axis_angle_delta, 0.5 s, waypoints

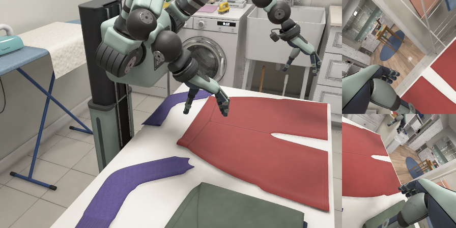R 378 -298 240, 0 0 -100, 90 43 0, 81, tips 13 -9 104, 18 86 105, 3 87 105, -10 88 102. L 595 69 239, -1 0 -100, -100 -2 1, 81, tips 13 7 104, 18 -87 105, 3 -86 105, -10 -86 102. Base. Camera 560 -980 640, -32 80 -51, 93 37 -1

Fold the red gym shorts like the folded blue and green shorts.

right position: -0.9 8.0 -4.0; rotation: -0.01 0.01 1.00 17.4; gripper: 7.9; thumb: 0.0 0.2 0.0; index: 0.0 -0.1 0.0; middle: 0.0 -0.1 0.0; ring: 0.0 -0.1 0.0
left position: 2.3 7.0 -1.7; rotation: 0.16 -0.20 0.97 0.8; gripper: 7.2; thumb: 0.0 -0.8 0.2; index: 0.0 0.3 0.1; middle: 0.0 0.3 0.0; ring: 0.0 0.2 0.0
base: 0.0 0.0 0.0
